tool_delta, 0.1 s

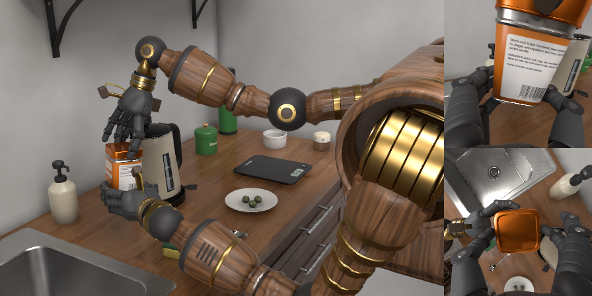R -245 402 1100, -33 93 -19, -49 1 87, 78, tips 0 -49 145, 23 78 145, 0 47 146, -23 78 145. L -254 507 1084, -54 5 84, 84 1 54, 68, tips 0 44 144, 23 -39 147, 0 -42 147, -23 -17 144. Camera 644, -1 35 94, 100 3 0

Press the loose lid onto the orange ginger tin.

R499501500500500500504t500498500i500500500m500502500r500500500 L500500500500500500485t500474495i500519497m500518498r500499499
